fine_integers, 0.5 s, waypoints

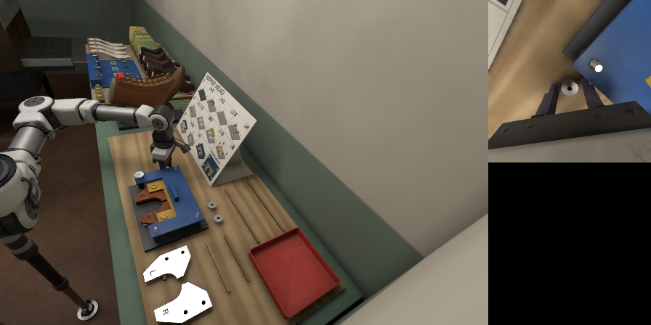R 600 223 27, 0 1 -100, -48 -88 0, 44. Base. Camera 533 -443 649, 39 65 -65, 91 -40 15
60009,22341,2691,-30377,7774,86,4389,0,0,0

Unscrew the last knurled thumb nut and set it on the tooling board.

59991,22357,6499,-28271,13539,80,4389,7,1,-1
